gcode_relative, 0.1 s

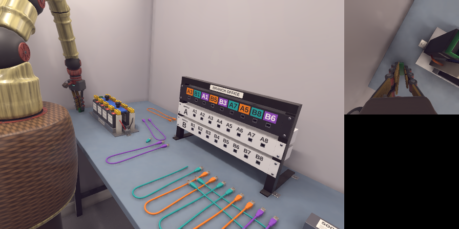R 443 439 30, 11 5 -99, 37 -93 0, 13. Base. Camera -89 -748 440, 73 60 -33, 65 -75 9

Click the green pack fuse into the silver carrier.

G91 G1 X0.4 Y-0.7 Z9.7 A0.0 B0.0 C-1.2 S0.4
